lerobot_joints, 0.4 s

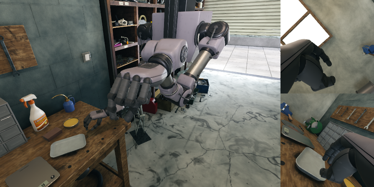R joints -5 5 94 132 28 -124, 540 -275 91, 54 -23 -81, 75 -30 59, 19, tips 15 30 124, 22 64 125, 5 64 125, -12 65 122, -32 65 110. L joints 41 -8 103 -12 -71 -3, 686 252 521, 59 10 -80, -80 -2 -60, 13, tips 15 -27 124, 22 -66 125, 5 -44 74, -11 -40 66, -27 -38 60. Torso joints 673. Base. Camera 849 457 709, -65 -60 -47, -67 74 -3
{"right_j1.pos": -4.6, "right_j2.pos": 4.5, "right_j3.pos": 93.9, "right_j4.pos": 131.7, "right_j5.pos": 27.7, "right_j6.pos": -124.1, "right_grip.pos": 20, "right_thumb_x.pos": 14.9, "right_thumb_y.pos": 29.8, "right_thumb_z.pos": 124.0, "right_index_x.pos": 21.9, "right_index_y.pos": 63.7, "right_index_z.pos": 125.5, "right_middle_x.pos": 5.0, "right_middle_y.pos": 64.3, "right_middle_z.pos": 124.7, "right_ring_x.pos": -12.3, "right_ring_y.pos": 64.6, "right_ring_z.pos": 121.8, "right_little_x.pos": -31.9, "right_little_y.pos": 65.4, "right_little_z.pos": 109.6, "left_j1.pos": 41.5, "left_j2.pos": -7.6, "left_j3.pos": 103.4, "left_j4.pos": -12.3, "left_j5.pos": -71.1, "left_j6.pos": -2.6, "left_grip.pos": 14, "left_thumb_x.pos": 15.0, "left_thumb_y.pos": -26.6, "left_thumb_z.pos": 124.1, "left_index_x.pos": 22.2, "left_index_y.pos": -66.4, "left_index_z.pos": 125.2, "left_middle_x.pos": 5.0, "left_middle_y.pos": -43.6, "left_middle_z.pos": 74.2, "left_ring_x.pos": -11.3, "left_ring_y.pos": -40.0, "left_ring_z.pos": 65.9, "left_little_x.pos": -27.0, "left_little_y.pos": -37.6, "left_little_z.pos": 59.5, "t1.pos": 673.1, "forward.pos": 0.0, "left.pos": 0.0, "turn_left.pos": 0.0}

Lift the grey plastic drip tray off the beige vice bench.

{"right_j1.pos": 2.3, "right_j2.pos": 3.3, "right_j3.pos": 79.9, "right_j4.pos": 118.8, "right_j5.pos": 22.8, "right_j6.pos": -110.7, "right_grip.pos": 20, "right_thumb_x.pos": 14.8, "right_thumb_y.pos": 29.5, "right_thumb_z.pos": 124.0, "right_index_x.pos": 21.7, "right_index_y.pos": 64.4, "right_index_z.pos": 125.3, "right_middle_x.pos": 5.0, "right_middle_y.pos": 63.7, "right_middle_z.pos": 125.2, "right_ring_x.pos": -12.8, "right_ring_y.pos": 65.1, "right_ring_z.pos": 121.9, "right_little_x.pos": -31.6, "right_little_y.pos": 65.4, "right_little_z.pos": 109.6, "left_j1.pos": 41.4, "left_j2.pos": -7.5, "left_j3.pos": 103.5, "left_j4.pos": -12.2, "left_j5.pos": -71.1, "left_j6.pos": -2.5, "left_grip.pos": 14, "left_thumb_x.pos": 15.1, "left_thumb_y.pos": -26.6, "left_thumb_z.pos": 124.1, "left_index_x.pos": 22.0, "left_index_y.pos": -66.6, "left_index_z.pos": 125.2, "left_middle_x.pos": 5.0, "left_middle_y.pos": -43.9, "left_middle_z.pos": 74.0, "left_ring_x.pos": -11.3, "left_ring_y.pos": -40.0, "left_ring_z.pos": 66.6, "left_little_x.pos": -27.0, "left_little_y.pos": -37.3, "left_little_z.pos": 60.0, "t1.pos": 673.1, "forward.pos": -0.1, "left.pos": -0.1, "turn_left.pos": 0.0}
